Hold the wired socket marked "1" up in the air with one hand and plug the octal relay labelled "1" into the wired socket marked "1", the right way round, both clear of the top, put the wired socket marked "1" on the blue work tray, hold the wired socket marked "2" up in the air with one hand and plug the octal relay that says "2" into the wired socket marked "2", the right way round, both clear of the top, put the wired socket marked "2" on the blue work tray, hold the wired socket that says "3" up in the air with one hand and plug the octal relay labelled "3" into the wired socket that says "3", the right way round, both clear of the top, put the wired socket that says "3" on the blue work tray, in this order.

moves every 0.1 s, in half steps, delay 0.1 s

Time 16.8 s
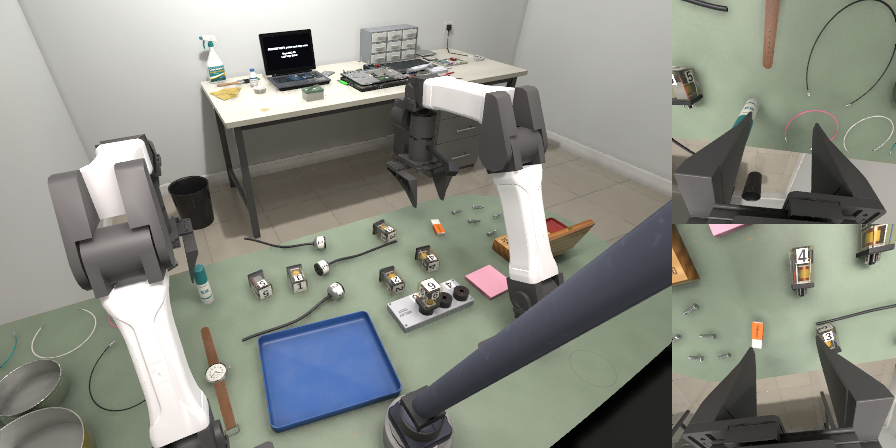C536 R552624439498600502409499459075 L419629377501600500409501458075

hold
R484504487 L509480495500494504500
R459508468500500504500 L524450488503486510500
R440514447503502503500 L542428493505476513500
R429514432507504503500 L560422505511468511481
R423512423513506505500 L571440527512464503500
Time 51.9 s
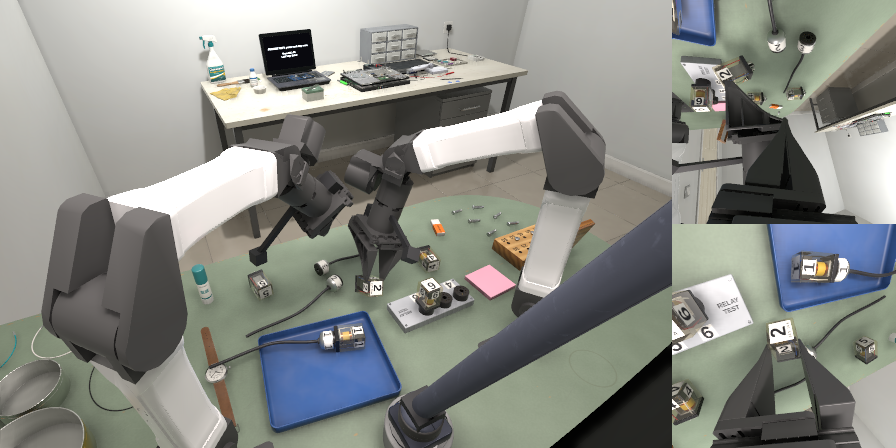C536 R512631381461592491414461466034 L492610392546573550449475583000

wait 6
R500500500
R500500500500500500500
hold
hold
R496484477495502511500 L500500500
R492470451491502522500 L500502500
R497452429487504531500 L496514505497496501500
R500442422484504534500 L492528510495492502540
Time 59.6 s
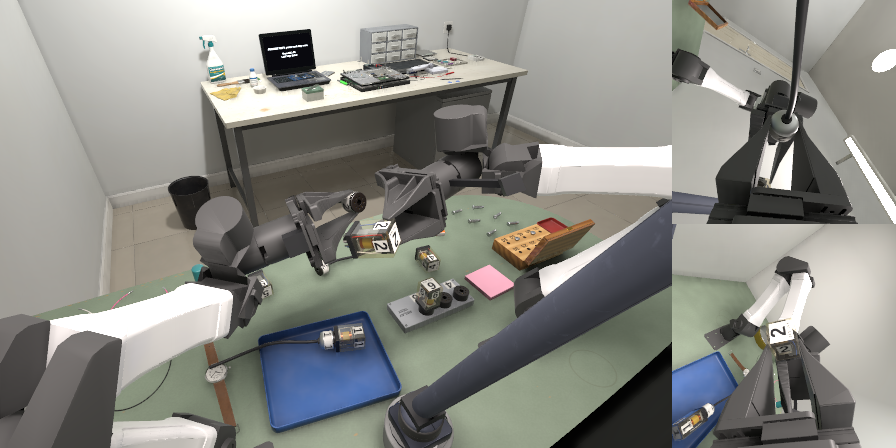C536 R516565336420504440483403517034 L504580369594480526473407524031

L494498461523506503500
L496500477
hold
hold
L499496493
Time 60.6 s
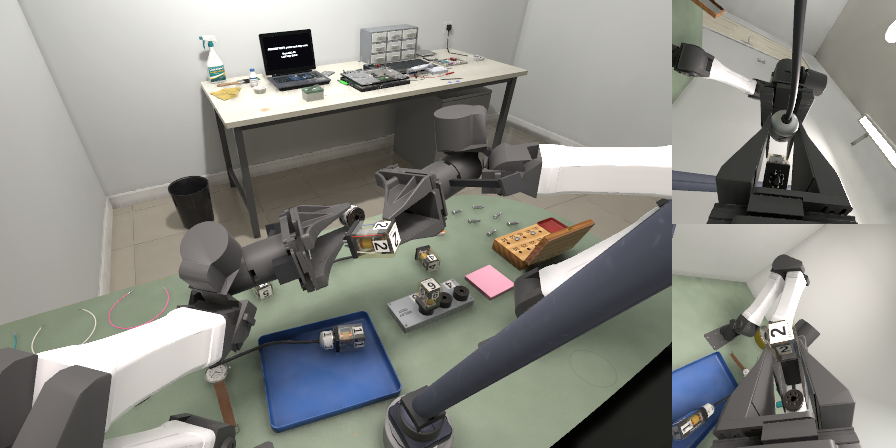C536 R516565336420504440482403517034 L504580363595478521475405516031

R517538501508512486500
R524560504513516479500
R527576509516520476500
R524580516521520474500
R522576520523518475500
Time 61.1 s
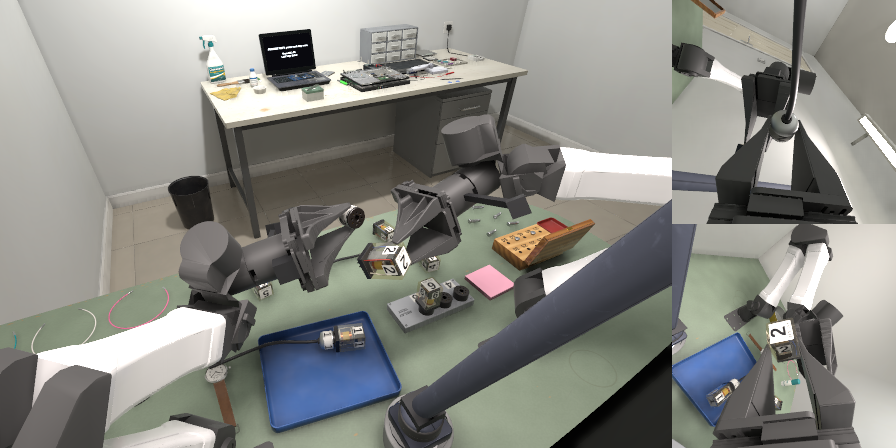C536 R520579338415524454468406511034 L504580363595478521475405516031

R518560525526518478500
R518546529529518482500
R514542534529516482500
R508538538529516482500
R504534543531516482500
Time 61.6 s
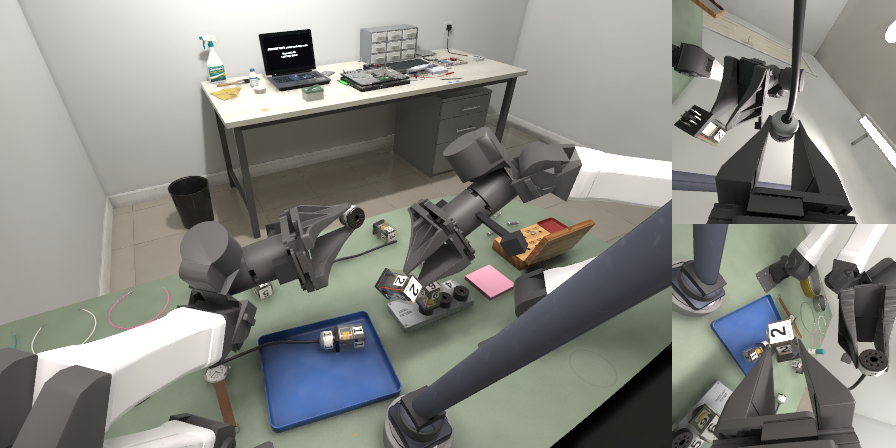C536 R524595345418551474448415498034 L504580363595478521475405516031

R501528550533516483500
R500520552535514484500
R496514557535514484500
R488506560535514484500
R482504564535514484500
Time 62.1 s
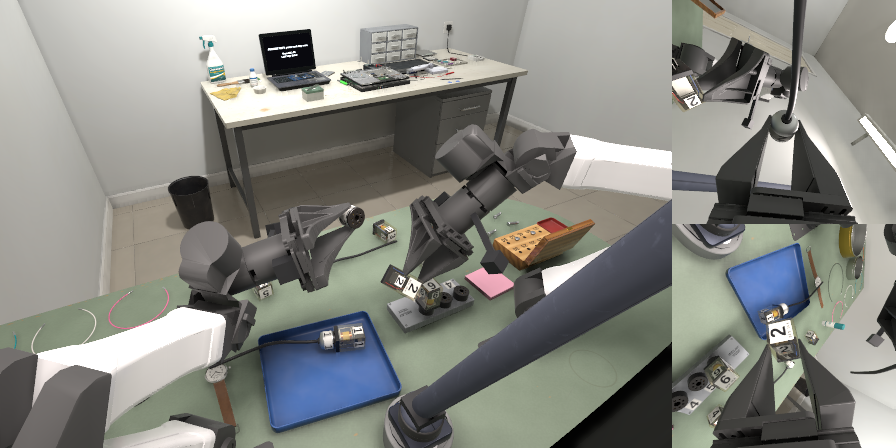C536 R525603357427569500432428484034 L504580363595478521475405516031

R475502566535512484500
R471504566534512481500
R463510569534512481500
R459520568531510482500
R462548560527506476500
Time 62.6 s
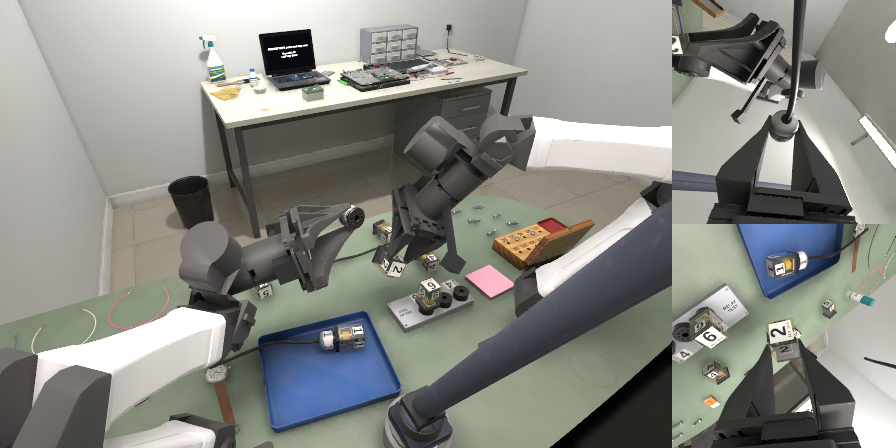C536 R519609374443578525418448476034 L504580363595478521475405516031

R467572554524506473500
R471578549521506476500
R475576546517504481500
R482578544515504480500
R486576544514506482500
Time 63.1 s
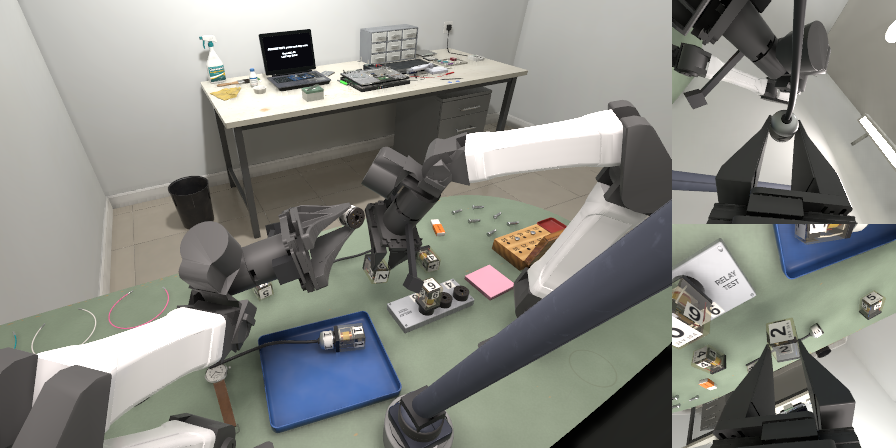C536 R514627385462584538408471474034 L504580363595478521475405516031

R492566546515506485500
R494556545513506488500
R497546540513506490500
R499538534512506492500
R499530530511504494500
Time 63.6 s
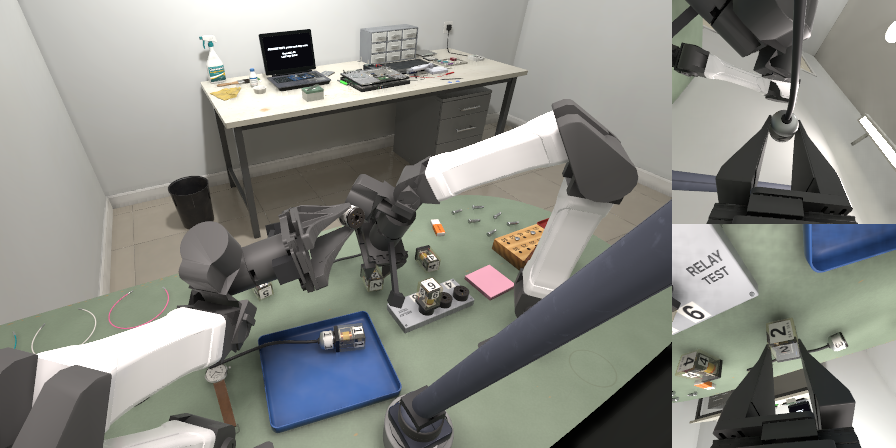C536 R513640393473584547404483476034 L504580363595478521475405516031

R500524526510504496526
R499516519508502497500
hold
hold
hold
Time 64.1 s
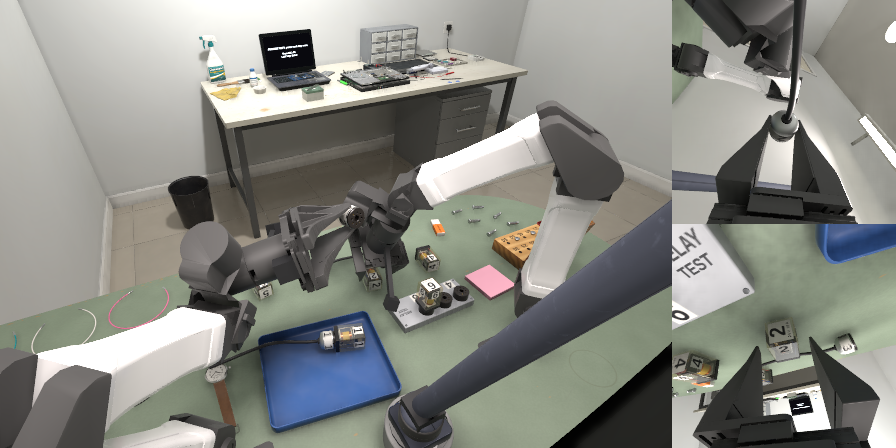C536 R513642395475583550404485476060 L504580363595478521475405516031

hold
R503514510487500490500
R501522513473498482500
R497522512467498480500
R494520508473498482500
R498520506483500489500
R501522503
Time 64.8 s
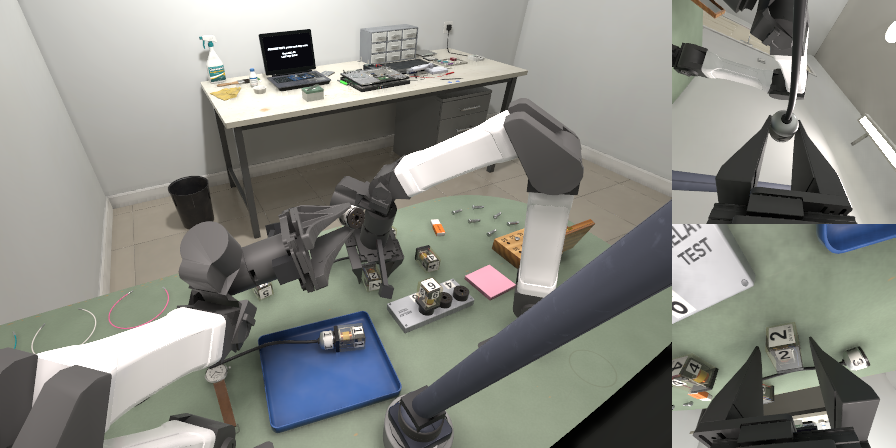C536 R512647398484593533403492477060 L504580363595478521475405516031

R504516500
hold
hold
R503510499496500498460
R503510499496500498460
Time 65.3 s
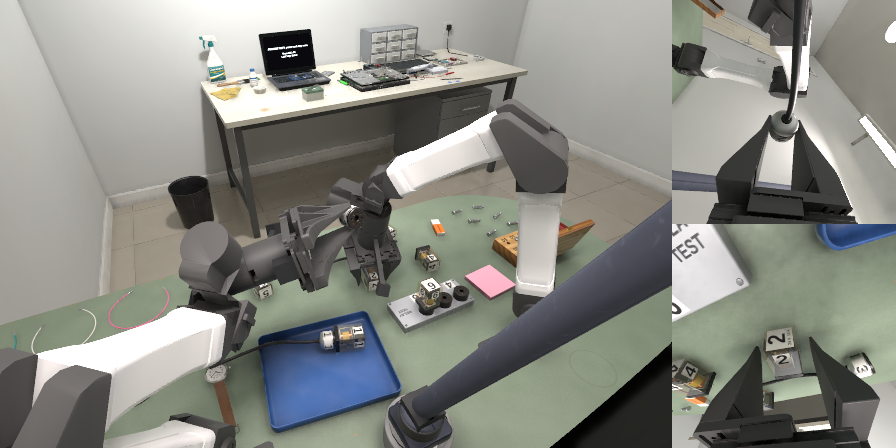C536 R512649398485594532403492478053 L504580363595478521475405516031

R503508499498500499460
R503508499499500497466
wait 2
R499502497498498499500
R489474485495492507500 L499496497504500500500
R477440471491486516500 L500496500503500499500
R470410453487482527500 L499496502
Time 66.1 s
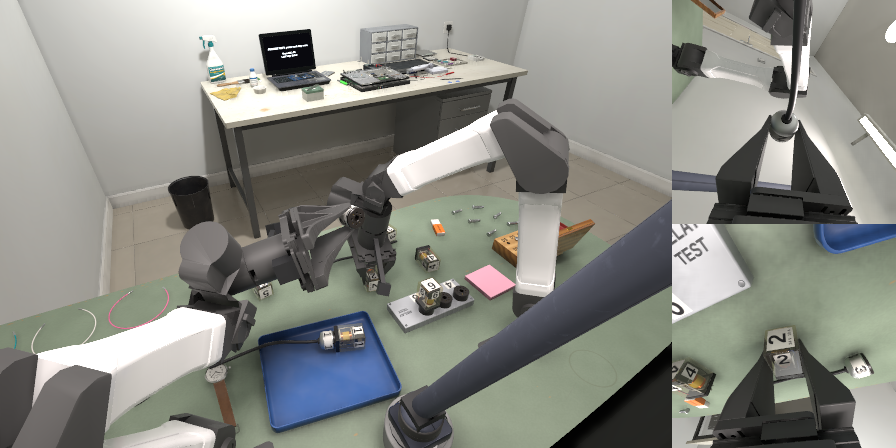C536 R511646395482594528404489475034 L504580363595478521475405516031

R469398438486480535500
R479404429483480536500
R490414425482480534500
R501422423482480529500
R509422419482478529500
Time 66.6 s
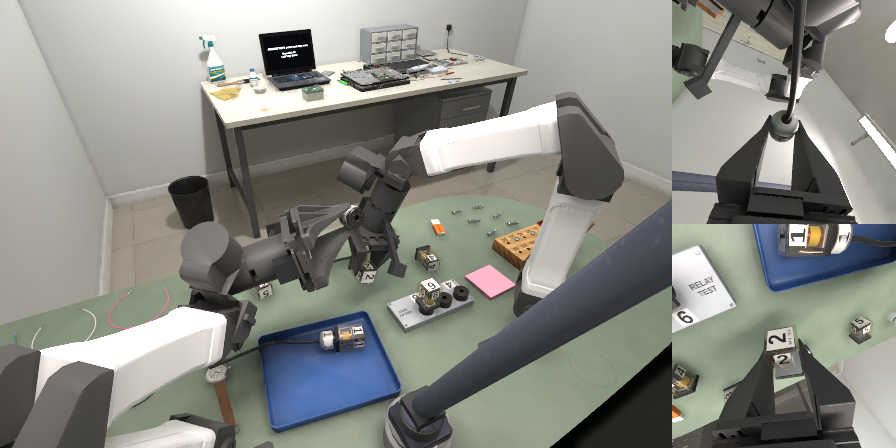C536 R506625380454588511416460464034 L504580363595478521475405516031

R513418421482478529500
R518416425481480531500
R524418426481480531500 L496486505509496499500
R533418425481478531500 L494476510516492498500
R537416426481476531500 L493464517525488497500
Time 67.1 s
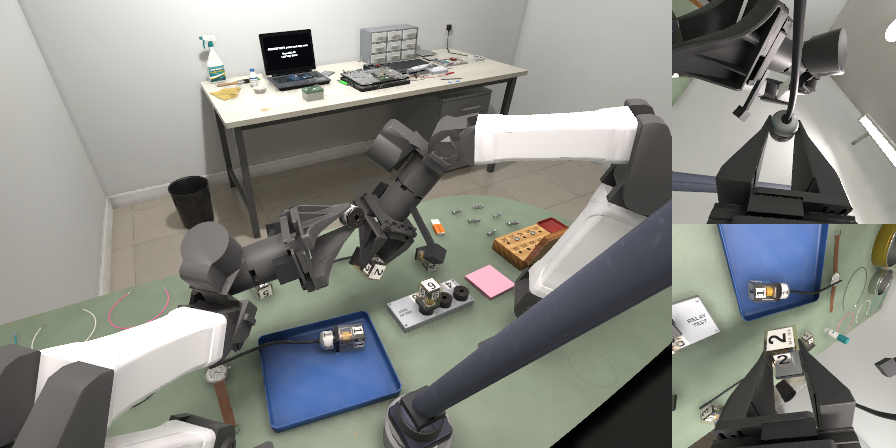C536 R510603362430571489439433458034 L503579364595477522474404512031

R540418430482476529500 L493452517534486497500
R542416435483476530500 L496446516542484498500
R549412438483476532500 L505448515545484497500
R555408445484476533500 L518454518544482499500
R560410449485476531500 L530462521542480498500
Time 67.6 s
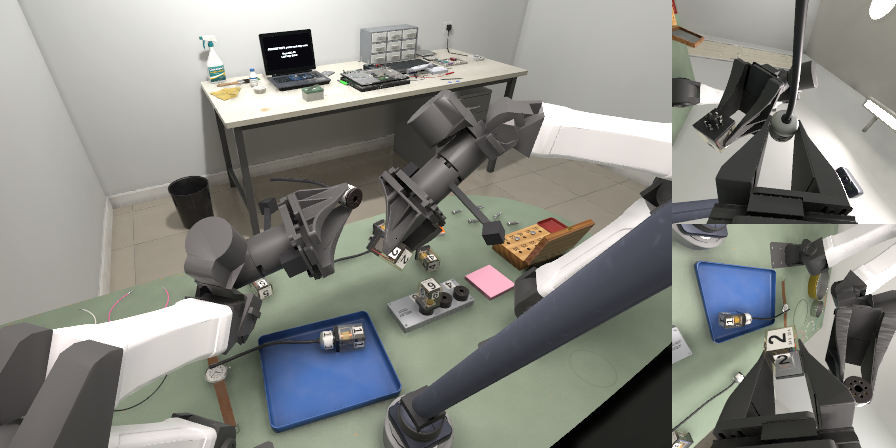C536 R518584349419550470464417457034 L504572368592471526474405484031

R559418457489480528500 L538476513536482497500
R551426465491480527500 L541492506529484499500
R540438475493482523500 L536494497522486498500
R530452484495486517500 L527494492519488497500
R522468489 L514494493
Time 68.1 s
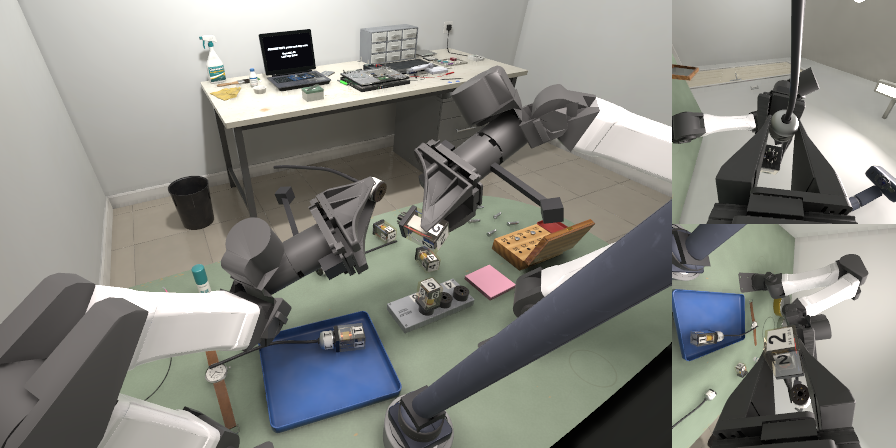C536 R527571343416534457485410459034 L513571369589466530478410463031

hold
R511486494500496504500
hold
hold
hold
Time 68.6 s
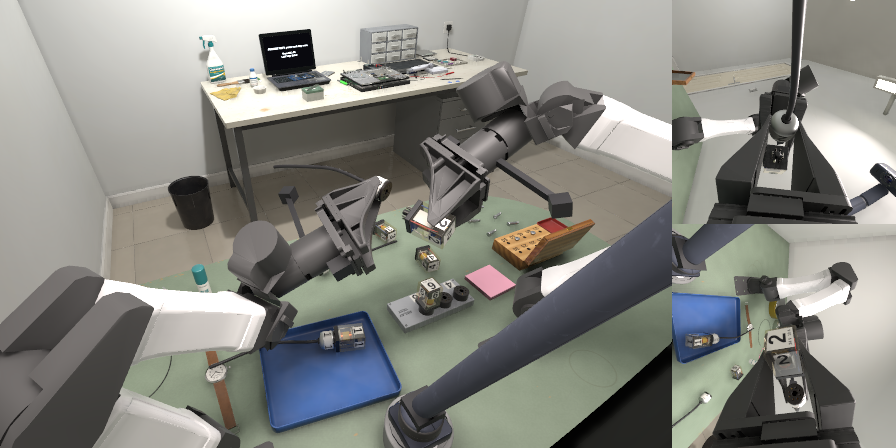C536 R528570343417533456486410459034 L514571369588464530478411461031

hold
hold
hold
R501492520504494500500
R491494542508490497500
R487492549508490497500
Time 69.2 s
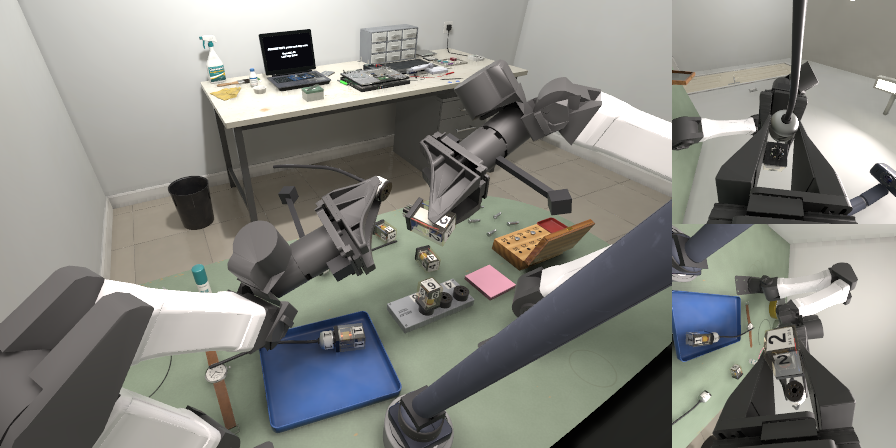C536 R527571348418536455485411457034 L514571369588464530478411461031

R487490536507490499500
R485490526506494500500
R485488515505496504500
R491488505
R495490502
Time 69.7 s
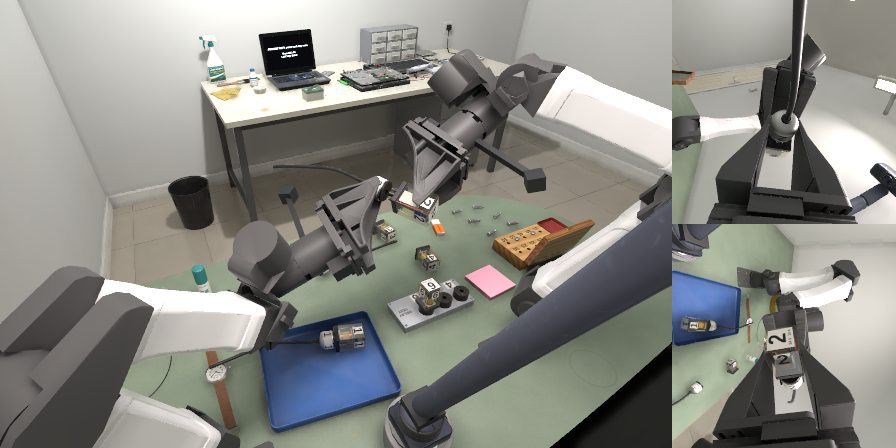C536 R525570353420537453487413453034 L514571369588464530478411461031

hold
hold
R492494503504502502500 L501498498
R488494508 L501496498503500499500
R485490511 L501496498
R485488511502500505500 L502496496503502499500
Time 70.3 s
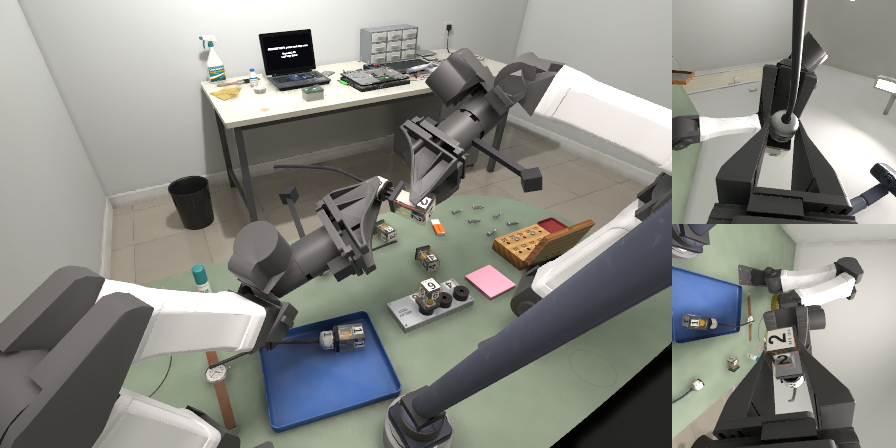C536 R523570354420539454485413453034 L514571369588464531477411461031

R488492504502502505500 L505498493504504502500
R489498500505502504500 L508500490
R489502506508504501500 L510500491
R493506512510502497500 L510500491
R501502513504500500500 L512500487504508502500
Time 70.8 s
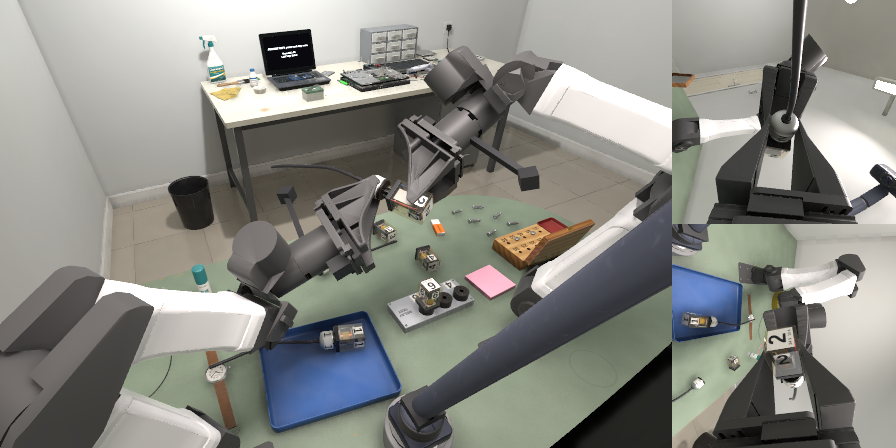C536 R523570354420540455484414452034 L514571370588464531478411461031

R506494511497500507500
R501484503495498513500 L510498487
R493482497495498513500 L510498487
R484486496501500507500 L512498487503508503500
R480494502508504501500 L513500484503510503500
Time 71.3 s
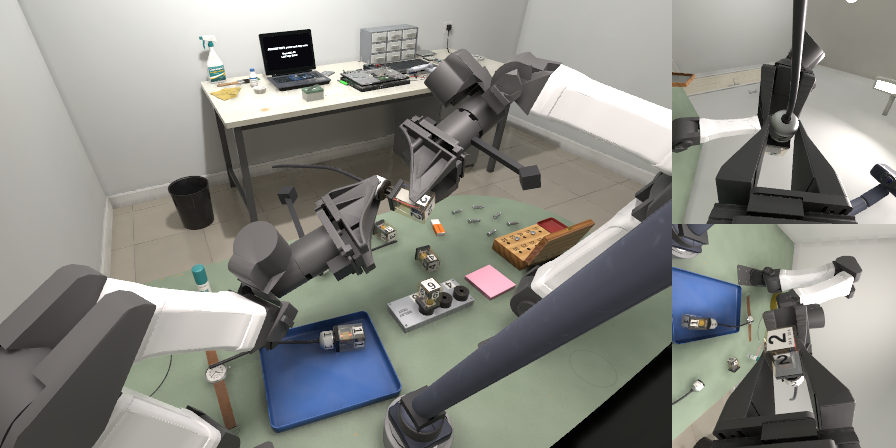C536 R523570355420538453485412455034 L514571369588464530477411461031

R477500519512508503500 L521502474504516506500
R474502531512508507500 L530502465506520507500
R474502532 L530504463506522507500
hold
L530506465
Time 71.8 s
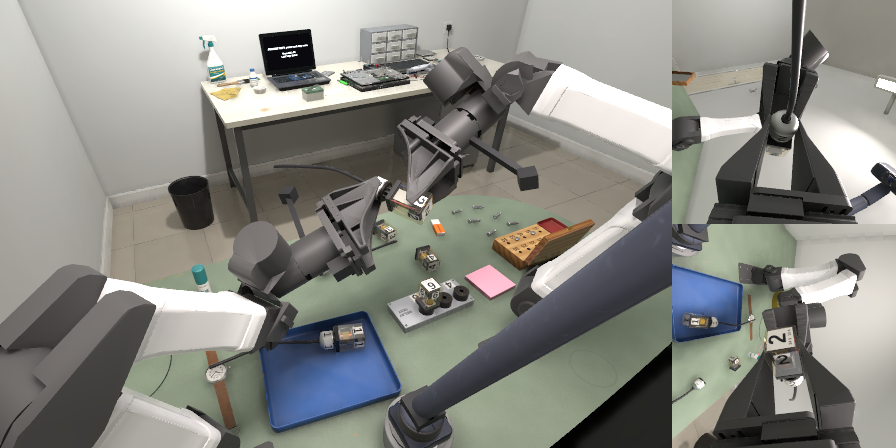C536 R523570355420539455484413453034 L514571369589464529477411460031

hold
R473502528 L529506466
R481504514511504509500 L518502477505512504500
R488506502511500509500 L508498490504506502500
R488508504512500503500 L507498492504504502500
R486508507510502497500 L508496490
R488506504503500503500
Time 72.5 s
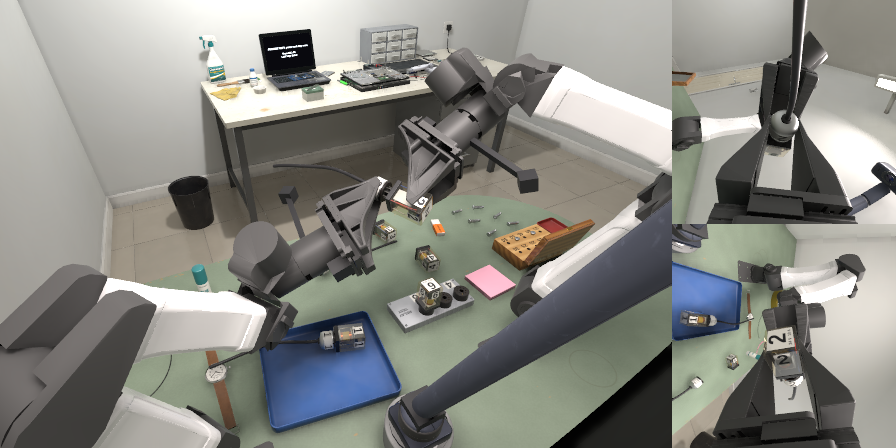C536 R523570355420539455486414451034 L514571369589464530478411460031

R490506503496500509500
R490510509498500504500 L508498490502506501500
R491514516504502495500 L507498492
R492508519510502491500
R496498516511502489500 L506492490
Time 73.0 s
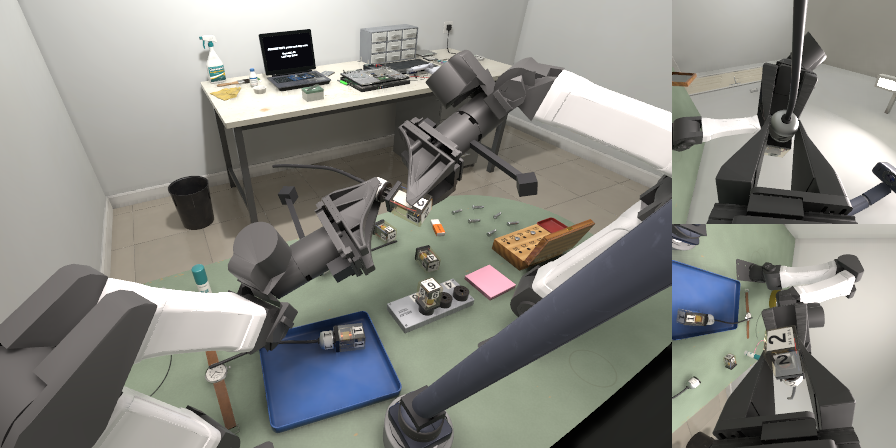C536 R523571355419538455487414451034 L514571369589465530478411460031

R497488512505504498500
R496482505500504511500 L508492490
R493484495498502516500
R491490490496500516500
R491498496501500507500
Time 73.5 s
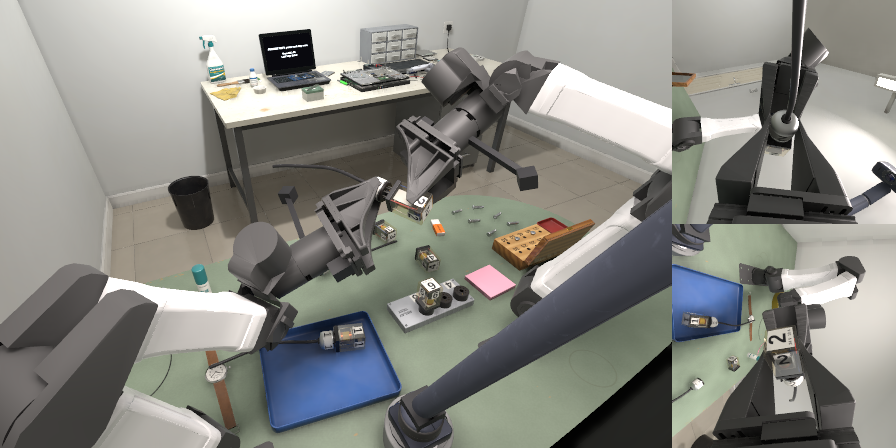C536 R523570355419538455486413453034 L514571369588464530478411459031

R488506508509500499500 L511496489502508501500
R480502522513504501500 L519498475503516503500
R473494534513508505500 L528502464504522506500
R470492535 L529502462506522507500
R472492532
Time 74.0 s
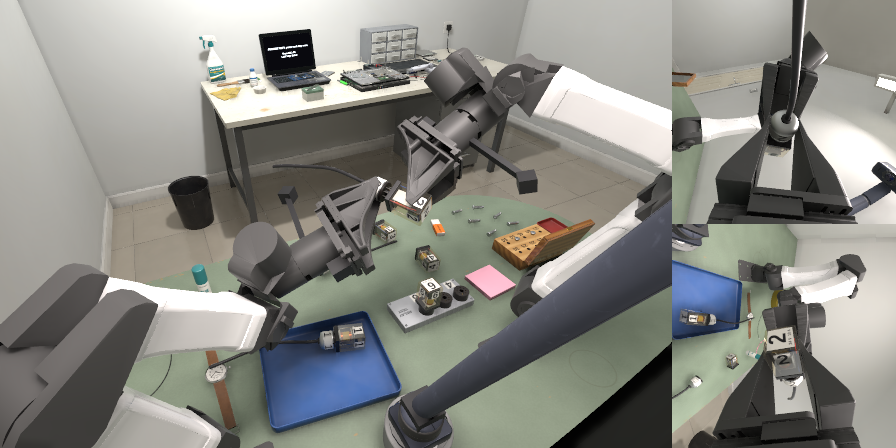C536 R523571355419539456485414451034 L514571369589464529478411460031

R472494532511508509500 L530504463503522508500
hold
hold
R478500517511506509500 L517500479503514503500
R485504505511504509500 L506496490504506502500
R489508500505502513500 L506496492504504502500
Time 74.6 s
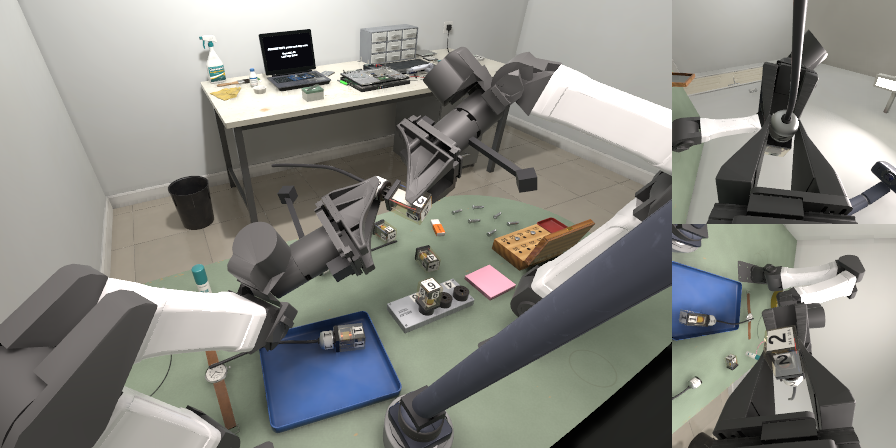C536 R523570355419538456487414450034 L514571369588464530477412459031

R490512504497500512500
R486514507498500504500
R482516508504500495500 L508494486
R479514509
R482510508
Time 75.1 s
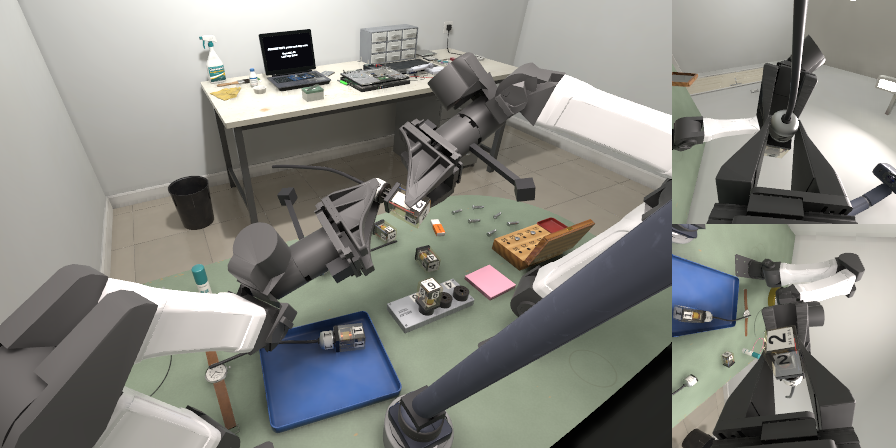C536 R522572355418536456489414450034 L514572369588465531479411460031

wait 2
R463494532510512506500 L529498460510522508500
R448480554520522515500 L548508440511534515500
R445474560523524518500 L557514430510540517500
R445470560526524521500 L562520424508546518500
R438462572534532533500 L574532405503556519500
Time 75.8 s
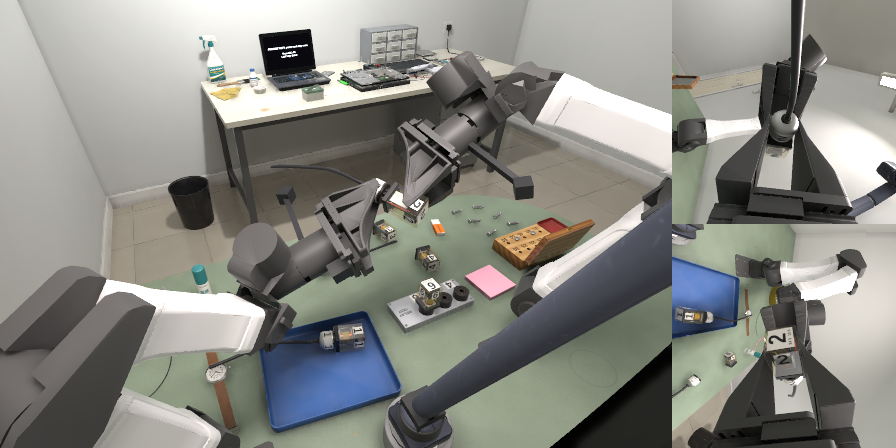C536 R522572356417538459486414451034 L514572368589465529480412458031

R426460591542538541500 L586542386501566520500
R416464615551540540500 L591546367504580523500
R404462638554538537500 L593546348509594530500
R398450648559538541500 L594552329516604539500
R391436654558542543500 L599562311520612547500
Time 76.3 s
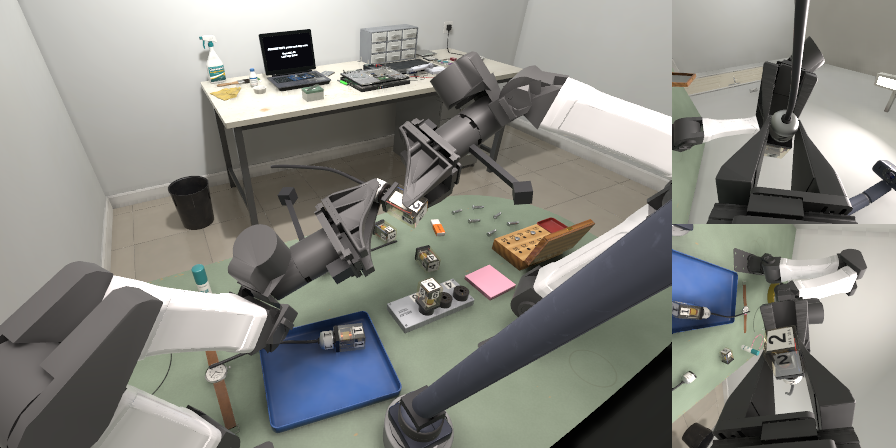C536 R520573358417537459489416447034 L514571368590464526476412458031

R394420649555552551500 L608576304516612550500
R395410645554562557500 L615590303508608549500
R397412646556566560500 L619588305501606544500
R398420653559566561500 L618580306500608537500
R395432662562558554500 L611574308504612538500
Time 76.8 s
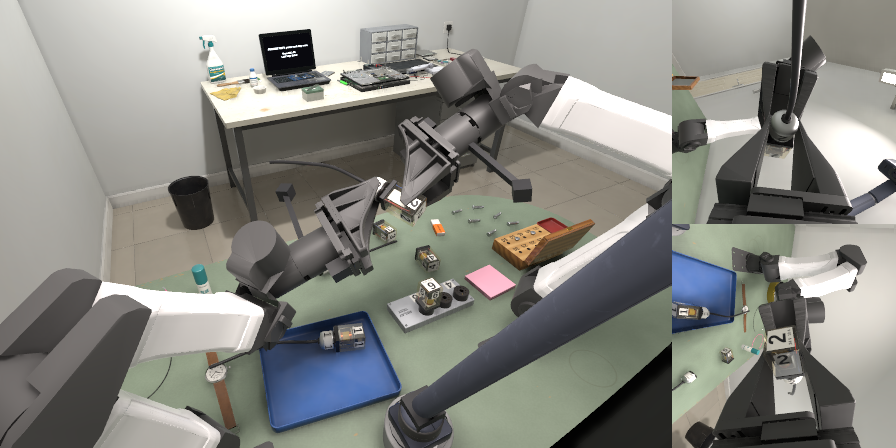C536 R521572357415536463487415448034 L515571366589464527477412458031

R389440671565550548500 L602564308514616540500
R386436667563548545500 L599564307519616544500
R386428663563550547500 L599568305520614547500
R388420657565556553500 L604572298517612548500
R391418656565560557500 L607578297513612547500
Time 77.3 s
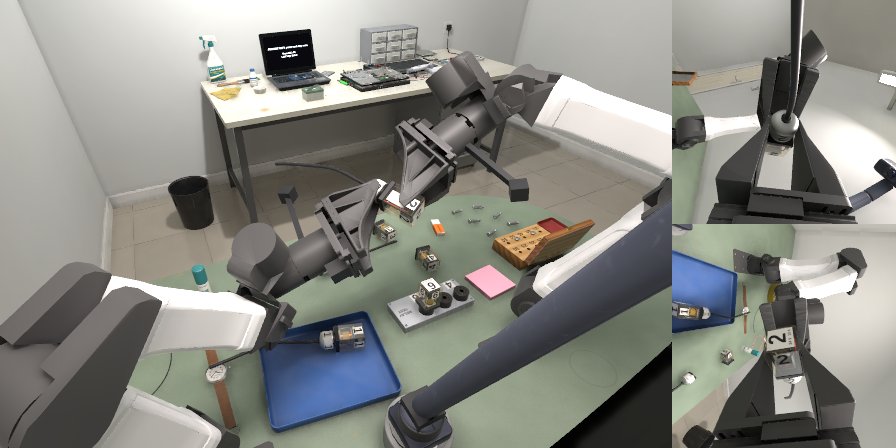C536 R520572358416537460487416448034 L515571366590465525477413457031

R392416659564562559500 L608580300510612545500
hold
L607582302
hold
hold
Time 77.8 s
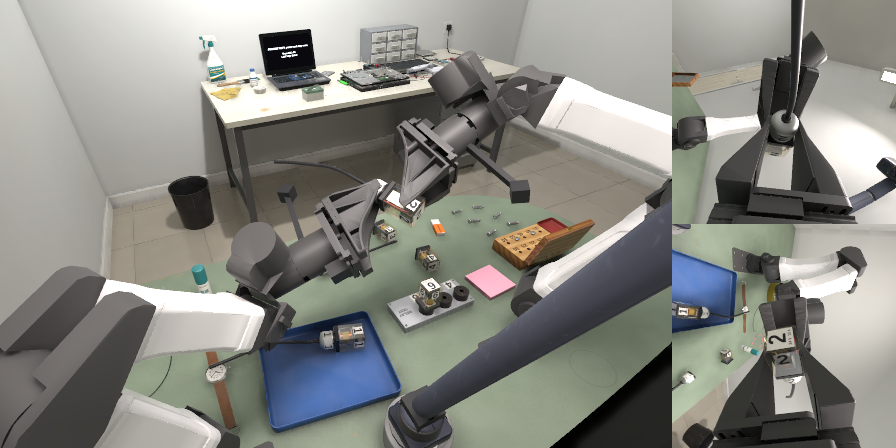C536 R520572357416537461487416448034 L515571366590465524477413457031

R403434635554550548500 L595566331508598538500
R415446612544542540500 L587554356510584532500
R417452607543540537500 L583548366511578531500
R422456602542538535500 L579544377512572529500
R439468581534530527500 L568532398511560522500
R454478559527520520500 L556522421508546516500
R456484553524518516500 L550518432507540514500
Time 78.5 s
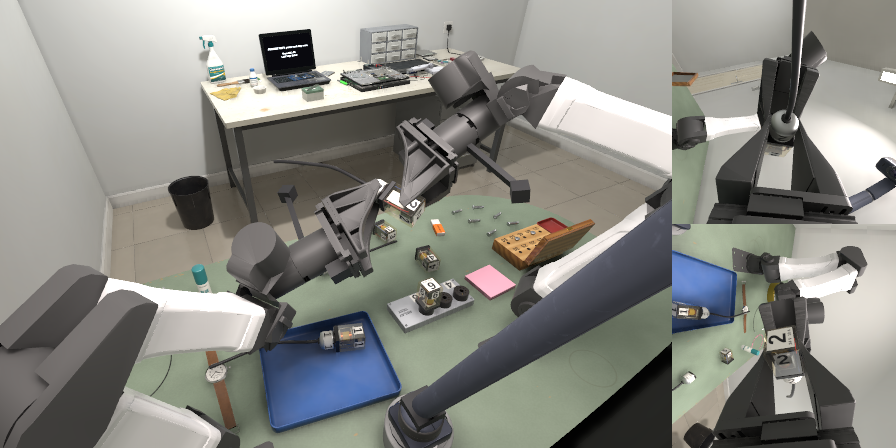C536 R521572356416536460488415449034 L515571367590465526478412457031

R463488548520516515500 L541514441506534511500
R480496527512508507500 L524504462507522505500
R498504506503500499500 L509494484504508500500
R503508499500498496500 L499490493503502497500
R506510496498496495500 L492486499504498495500
R518514482494492489500 L478480512504488491500
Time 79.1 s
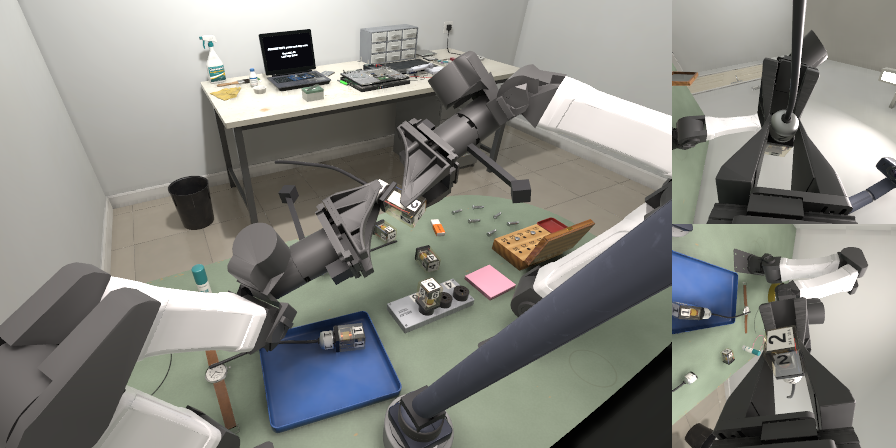C536 R521571355416535458489414450034 L514572369589465529480412457031

R530516469487486484500 L464472524502480486500
R533518468 L461472527502478486500
R532518470487488484500
hold
R534520471 L462470525
R530518474489488485500 L465472522503480486500
R516506483494494493500 L482484512503490493500
R500494494497498501500 L500496500501500498521
R498492495498500504500 L503498497500502500500
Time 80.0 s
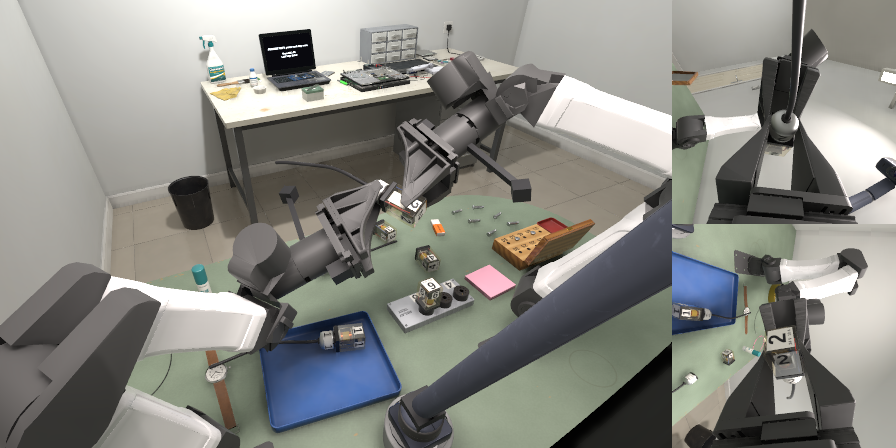C536 R521570355416535458489414450034 L514572369590466528480412457038

L503498499
hold
L497500501
L488504493
L477510482500500500500
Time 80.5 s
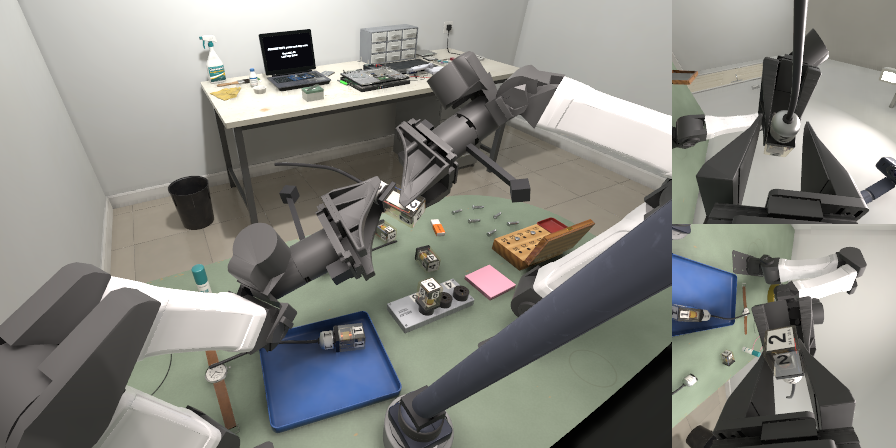C536 R521571355416535458489414451034 L514572368590466528480412458052

L462518471
R500492496501498503500 L452524470
R486494498498504495500 L443526485495496502500
R471498503493510484500 L434528503486492507500
R455498505492514477500 L419532512483486510500
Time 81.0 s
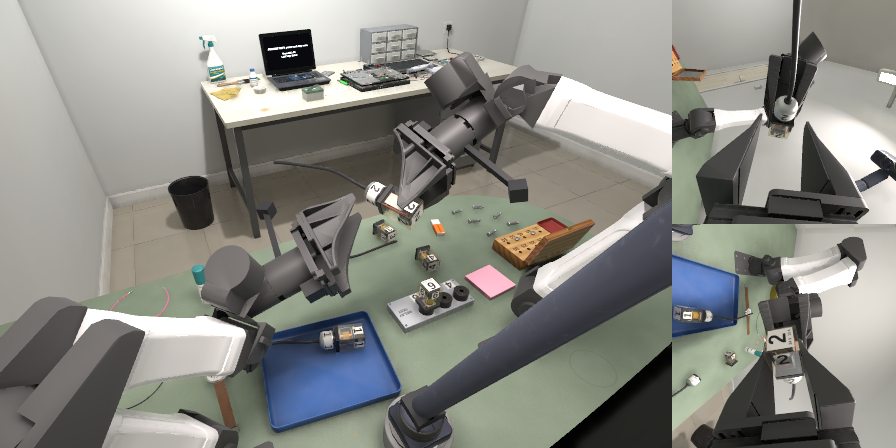C536 R517572355418541460479414454034 L500578366589470534484409461052

R448500507491518475500 L404542517481482514500
R445506503494518474500 L397546518481478516500
R444512501494520472500 L395546518481474516500
R441516495494520472500 L397542518479472513500
R442520494494522472500 L397540518481472509500
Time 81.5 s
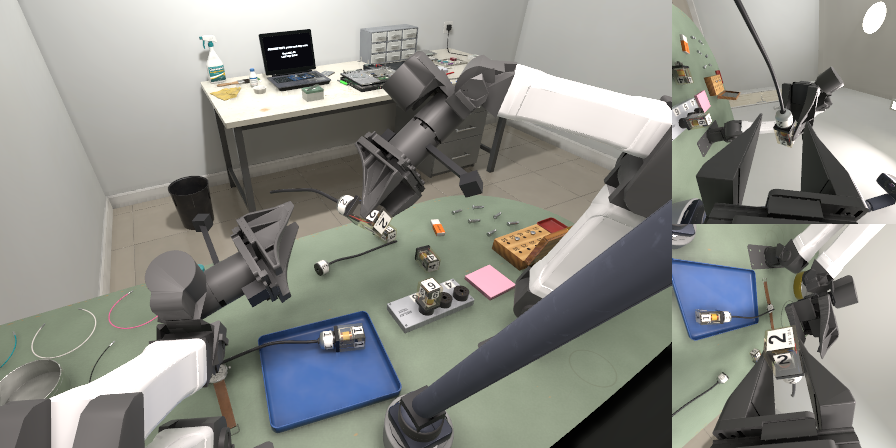C536 R505577356424558470453420463034 L477586371583485554502404471052

R442526489496522472500 L395542520479472504500
R443530485500522474500 L395544518478472500500
R443534481502522473500 L407540511479474498500
R440540478503522471500 L422528505484478498500
R442546474505520472500 L441516502490486498500
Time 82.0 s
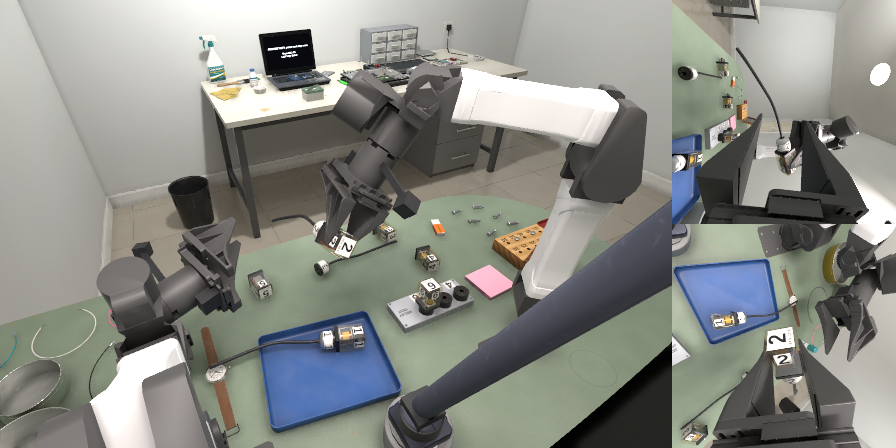C536 R490589352440578484425438476034 L452597374566497575506401491052

R446554469507520473500 L457504500496490498500
R452560463509522473500 L474498500
R454566459511522472500
R461570458513520473500
R466576456515518474500 L500494500
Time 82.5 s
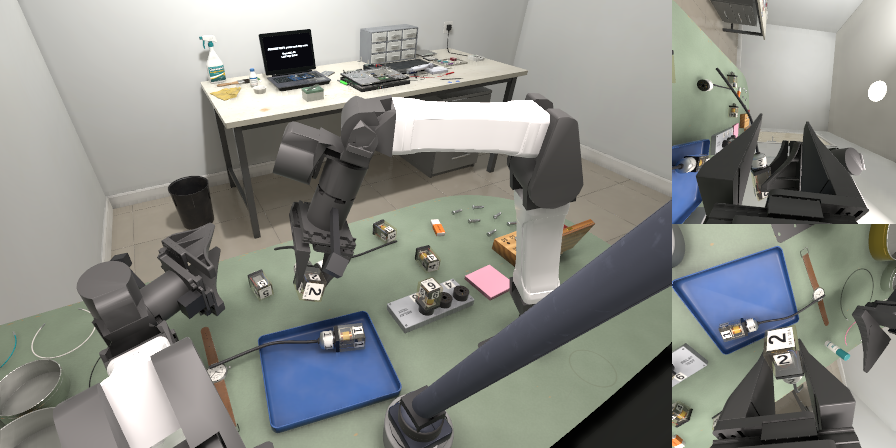C536 R481605344459591498410459484034 L447598374563498577506400492052

R475582455519516475500
R482586454521516476500
R487586458519514480500
R489584463518514482500
R492578473517512485500
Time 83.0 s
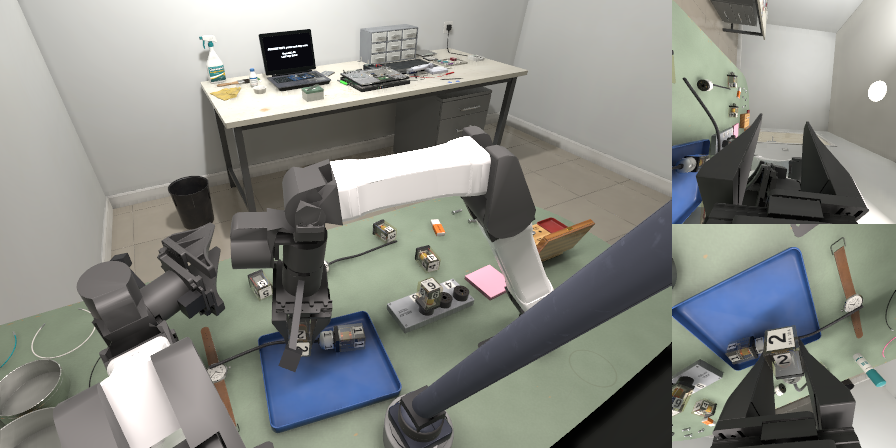C536 R478627333479597516402480491034 L447598374563497577506400492052

R494572482514510486500
R494570489510508491500
R491568490509506495500
R495560491507504499500
R500554494
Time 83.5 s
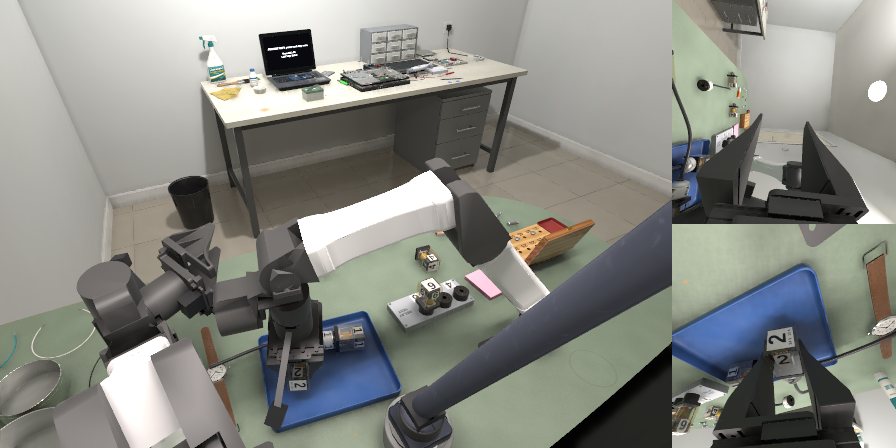C536 R477643329487596523401488496034 L447598374563497577506400492052

R503546497505502498500
R501538498504502500518
R498526499
hold
hold
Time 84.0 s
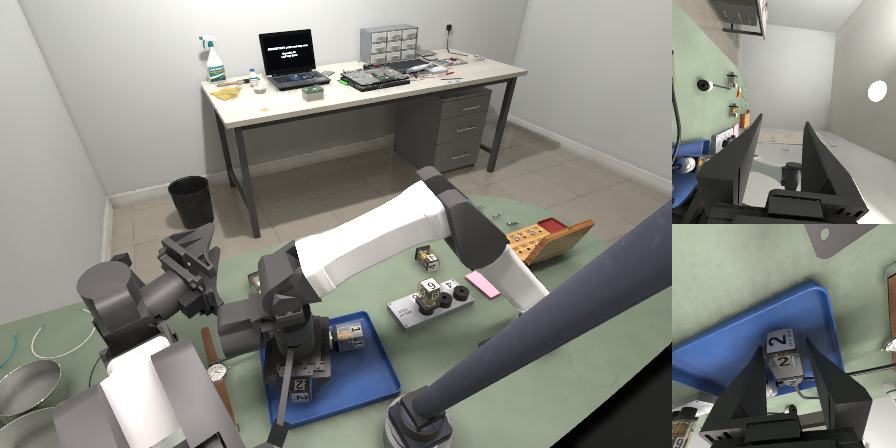C536 R477648329488596524401488496052 L447598374563497577506400492052

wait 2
R498470514504498502500 L496496531494494498500
R499430530503496503500 L492498562488486493500
R507396542500494504500 L493504586479480494500
R512382559498494506508 L497514592472478495504
R516390582496494509500 L504520590466478499500
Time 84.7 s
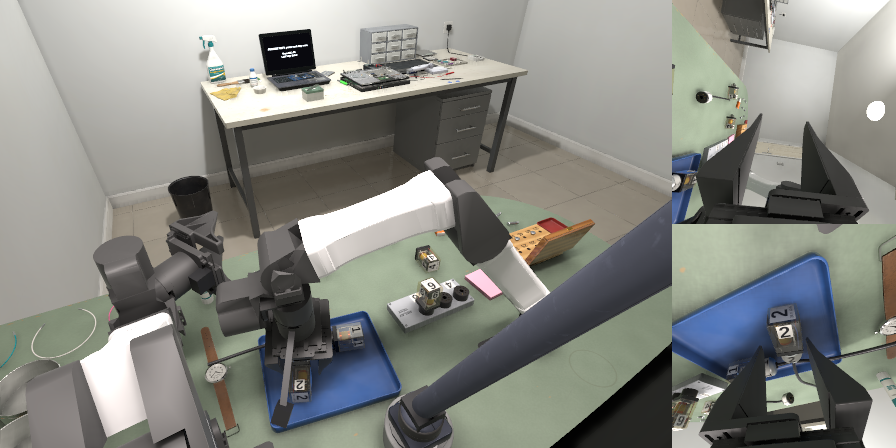C536 R479635336488596525401490493057 L446599388554505584501400505054

R514410599495494511500 L508522581465478501500
R520430610498492510500 L511522569463480500500
R524448609501490509500 L512524559461480499500
R527458608502488512500 L513522553462480497500
R524462609504486512500 L513518548463480496500
